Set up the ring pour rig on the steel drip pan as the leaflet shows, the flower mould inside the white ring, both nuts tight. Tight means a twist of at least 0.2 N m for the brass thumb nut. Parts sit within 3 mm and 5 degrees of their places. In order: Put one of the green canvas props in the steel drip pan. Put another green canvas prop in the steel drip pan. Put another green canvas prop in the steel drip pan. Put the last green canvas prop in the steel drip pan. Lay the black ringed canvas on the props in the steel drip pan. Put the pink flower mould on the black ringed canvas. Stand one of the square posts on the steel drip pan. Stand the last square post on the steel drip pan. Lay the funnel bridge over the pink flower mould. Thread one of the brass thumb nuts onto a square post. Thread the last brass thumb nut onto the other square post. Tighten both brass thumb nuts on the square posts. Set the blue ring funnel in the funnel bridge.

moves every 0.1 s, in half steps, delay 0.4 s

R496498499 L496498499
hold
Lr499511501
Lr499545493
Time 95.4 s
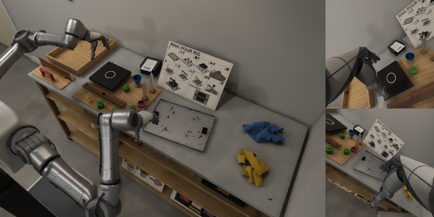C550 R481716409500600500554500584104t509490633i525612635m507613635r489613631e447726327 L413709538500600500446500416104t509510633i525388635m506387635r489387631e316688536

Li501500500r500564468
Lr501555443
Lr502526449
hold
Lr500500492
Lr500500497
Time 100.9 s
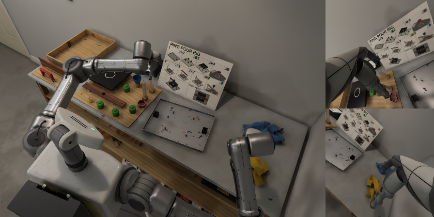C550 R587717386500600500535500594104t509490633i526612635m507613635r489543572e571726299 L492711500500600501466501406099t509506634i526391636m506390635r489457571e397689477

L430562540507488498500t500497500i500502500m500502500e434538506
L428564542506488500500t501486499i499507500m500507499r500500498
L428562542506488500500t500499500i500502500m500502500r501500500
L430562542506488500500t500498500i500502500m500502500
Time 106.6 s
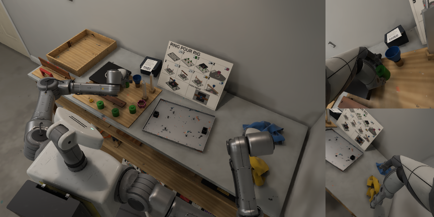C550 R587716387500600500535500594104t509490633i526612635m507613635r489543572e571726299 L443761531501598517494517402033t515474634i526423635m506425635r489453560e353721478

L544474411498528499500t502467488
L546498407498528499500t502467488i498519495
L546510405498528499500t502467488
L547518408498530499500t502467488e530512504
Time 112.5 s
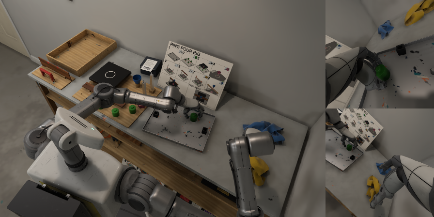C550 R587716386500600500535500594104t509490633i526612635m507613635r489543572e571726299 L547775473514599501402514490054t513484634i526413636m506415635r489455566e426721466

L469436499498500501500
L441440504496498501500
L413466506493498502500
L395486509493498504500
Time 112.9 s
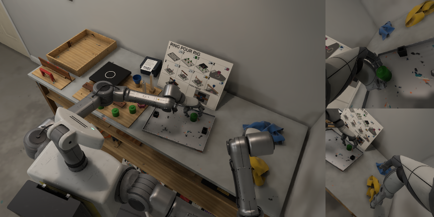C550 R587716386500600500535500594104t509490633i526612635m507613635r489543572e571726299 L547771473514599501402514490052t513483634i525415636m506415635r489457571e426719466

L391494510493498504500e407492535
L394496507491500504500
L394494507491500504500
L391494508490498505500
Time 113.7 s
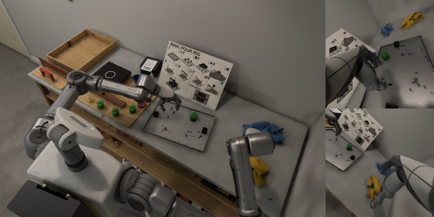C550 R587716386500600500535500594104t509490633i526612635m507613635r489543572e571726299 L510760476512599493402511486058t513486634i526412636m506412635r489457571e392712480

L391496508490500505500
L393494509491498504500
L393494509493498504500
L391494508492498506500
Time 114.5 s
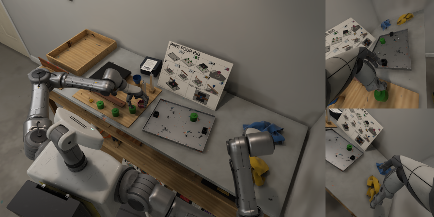C550 R587716386500600500535500594104t509490633i526612635m507613635r489543572e571726299 L464757480508598483402505482058t513486634i525412636m506412635r489457571e349707477

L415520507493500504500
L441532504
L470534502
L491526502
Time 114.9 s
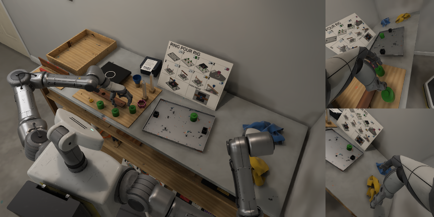C550 R587716386500600500535500593104t509490633i526612635m507613635r489543572e571726299 L441756481507597478402502480058t513486634i525412636m506412635r489457571e329702469

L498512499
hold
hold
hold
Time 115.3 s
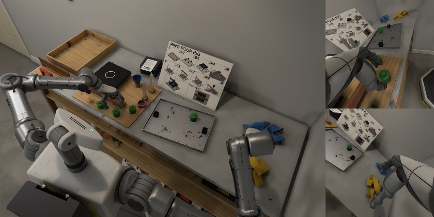C550 R587716386500600500535500593104t509490633i526612635m507613635r489543572e571726299 L431763482506597475402500480058t513486634i525412636m506412635r489457571e320702463

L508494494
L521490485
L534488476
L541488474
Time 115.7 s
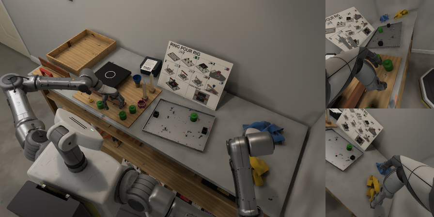C550 R587716386500600500535500594104t509490633i526612635m507613635r489543572e571726299 L431764482505597475402500480058t513486634i525412636m506412635r489457571e320703464

L528500481
L511514491
hold
L496504499
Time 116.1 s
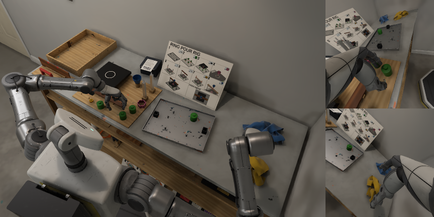C550 R587716386500600500535500594104t509490633i526612635m507613635r489543572e571726299 L437762479505597475402500480058t513486634i525412636m506412635r489457571e323703466

hold
hold
L499498498
hold
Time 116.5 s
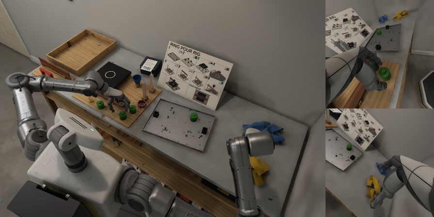C550 R587716387500600500535500594104t509490633i526612635m507613635r489543572e571726299 L440764477505597475402500480058t513486634i525412636m506412635r489457571e326705467

L499500498
L506506495
L515514492
L513526491
L506536493t500497500i500502500m500502500
L501532498t501494500i500505500m500505500
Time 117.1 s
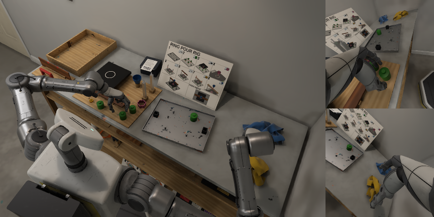C550 R587716386500600500535500594104t509490633i526612635m507613635r489543572e571726299 L440764477505597475402500480058t513486634i525412636m506412635r489457571e326705468

L499524498
Lt500499500i500501500m501500500
Lt500493499i500504499m500503499r500500499
Lt500501500i500502500m500501500r500500501
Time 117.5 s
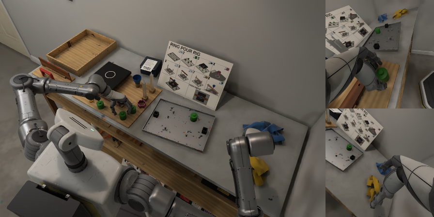C550 R587717386500600500535500594104t509490633i526612635m507613635r489543572e571726299 L442769476505597475402500480057t513486634i525413636m506412635r489457571e328709469

L496500499t500497500i500505500m500506500
Lt501496501i500507501m500507501r500500501
Lt501491500i500510500m500510500
L498498499t501491500i500505500m500505500
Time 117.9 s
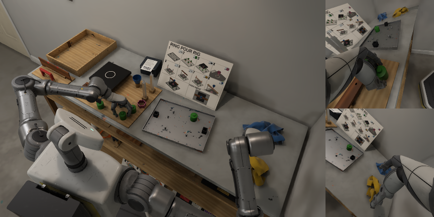C550 R587716386500600500535500594104t509490633i526612635m507613635r489543572e571726299 L443773475505597475402500480048t513481634i525417635m507416635r489457571e329711469

Lt500494499i500504499m500503499r500500499
Lt502481495i499509497m500508497r500500497
Lt503468489i498516495m500515494
Lt503465488i498518495m499516494r500500497
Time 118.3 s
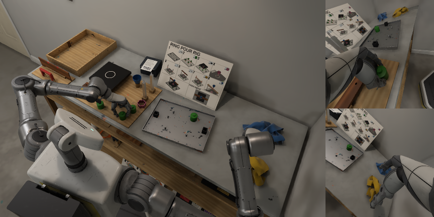C550 R587716386500600500535500594104t509490633i526612635m507613635r489543572e571726299 L442773475505597475402500480037t514477634i526424636m507423636r489457572e329711469

L498490499t504465487i497520494m499518493r500500497
L498474499t503466488r500500497
L498466499t503466488r500500497e500474500
L499464498t503466488r500499497
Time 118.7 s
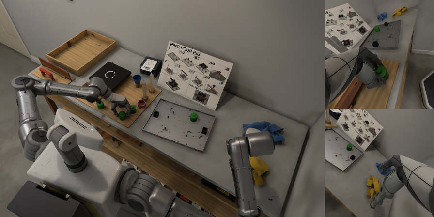C550 R587716386500600500535500594104t509490633i526612635m507613635r489543572e571726299 L443773476505597475402500480034t514475634i526425635m507424635r489457569e329711469

L499474498t503466488r500499497
L496488499t503467489i498519495m500517494r500499497
L496496499t503468489i498518495r500499497
Lt503469489m500516494
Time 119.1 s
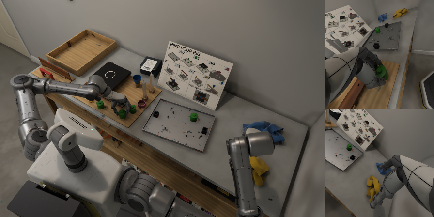C550 R587716386500600500535500594104t509490633i526612635m507613635r489543572e571726299 L442768476505597475402500480033t515474634i526425635m506424635r489457566e328708469

Lt503469490i497517495r500499498
Lt503470490r500498499
Lt502470491m499515495
L501488498t502471491i498516496
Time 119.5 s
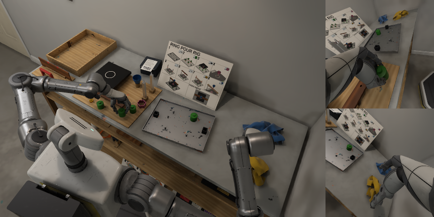C550 R587716386500600500535500594104t509490633i526612635m507613635r489543572e571726299 L442765476505597475402500480033t514474634i526425636m507424635r489455562e328706469

L507472496t502471491
L531470488500498500500t502471491
L564482475t502471491
L589494465t502471491
L600500462502498501500t502472491m500514495
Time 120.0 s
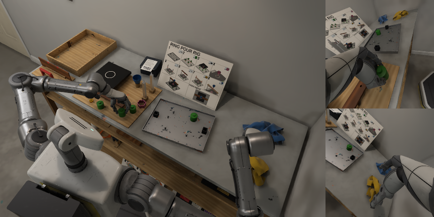C550 R587716386500600500535500594104t509490633i526612635m507613635r489543572e571726299 L443764475505597475402500480034t514475634i526425635m507424635r489453560e328706469

L603502461t502472491
L601502460501498498500t502472491e605518526
L601502460501498496500t502472491
L603502461503496497500t502471491
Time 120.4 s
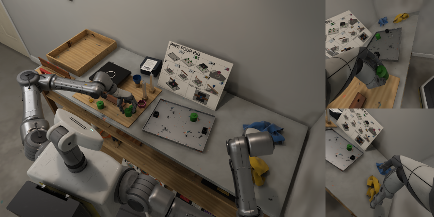C550 R587716386500600500535500593104t509490633i526612635m507613635r489543572e571726299 L455760471505597475402500479034t514474634i527425636m507424635r489453560e340707474

L603504461t502471491
L602504463t503471491
L603502461502498499500t503471491
L603502461t503471491e608508485
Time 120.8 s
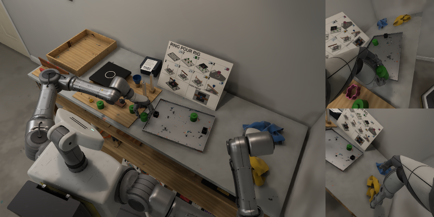C550 R587716386500600500535500594104t509490633i526612635m507613635r489543572e571726299 L478761463505597475402499478034t514475634i527425636m507424635r489453560e362711480

L603502461501496496500t503471491e606508479
L602502463t503471491
L598504462502498499500t503471491
L593504465502498499500t503471491
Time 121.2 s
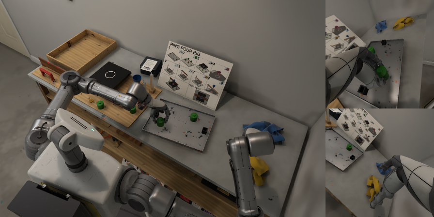C550 R587716386500600500535500593104t509490633i526612635m507613635r489543572e571726299 L501762455505597476403499477034t514475634i527425636m507424635r489453560e386714480

L570508472t503471491
L535520485t503471491
L509522496t503471491
Lt503471491
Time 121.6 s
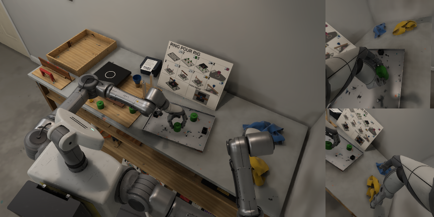C550 R587716386500600500535500593104t509490633i526612635m507613635r489543572e571726299 L524763447505597476403499475034t514475634i527425636m507424635r489453560e410715475

Lt503471491
L498498499t503471491
Lt503471491
Lt503471491
